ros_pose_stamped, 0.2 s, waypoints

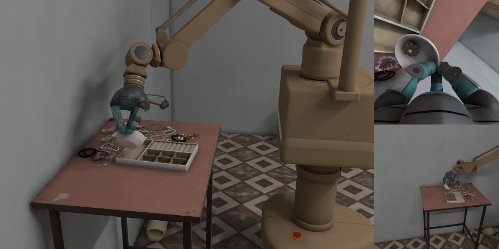R 619 522 858, 2 63 -78, 4 78 63, 0, tips 0 -12 118, 8 5 119, -9 5 119. Camera 282 1538 1290, 15 -92 -37, -99 -16 -1
pose: {position: {x: 0.6187, y: 0.5215, z: 0.8576}, orientation: {x: 0.021, y: 0.943, z: 0.332, w: 0.006}}
gripper: {position: 0.0002}
thumb: {thumb_x: 0.0000, thumb_y: -0.0118, thumb_z: 0.1179}
index: {index_x: 0.0084, index_y: 0.0049, index_z: 0.1188}
middle: {middle_x: -0.0086, middle_y: 0.0050, middle_z: 0.1189}

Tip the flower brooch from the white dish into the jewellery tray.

pose: {position: {x: 0.6212, y: 0.5180, z: 0.8586}, orientation: {x: 0.037, y: 0.939, z: 0.341, w: 0.010}}
gripper: {position: 0.0000}
thumb: {thumb_x: 0.0000, thumb_y: 0.0012, thumb_z: 0.1080}
index: {index_x: -0.0015, index_y: -0.0021, index_z: 0.1099}
middle: {middle_x: -0.0007, middle_y: -0.0010, middle_z: 0.1120}
